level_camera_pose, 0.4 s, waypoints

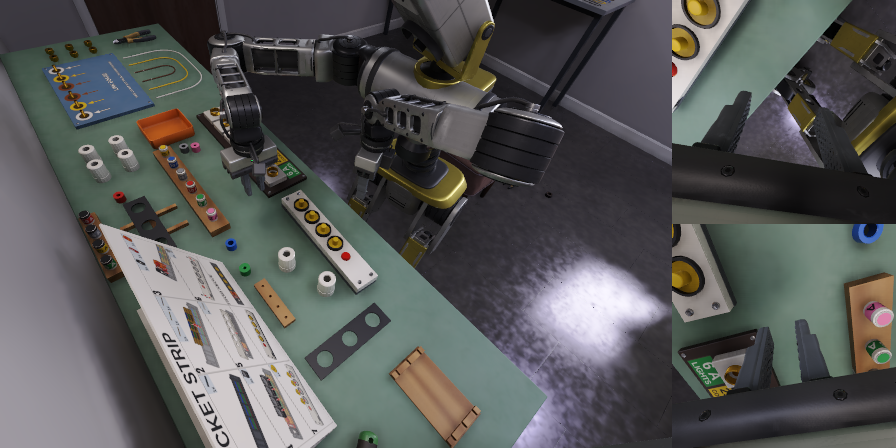R -143 599 563, 0 100 0, -80 0 -60, 22. L 123 570 568, 0 100 0, 39 0 92, 60. Base. Camera 696, 7 79 61, 100 -9 0
R464650391500600500420500440022 L531642392500600500539500592060 B500500500

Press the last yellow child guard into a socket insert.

done
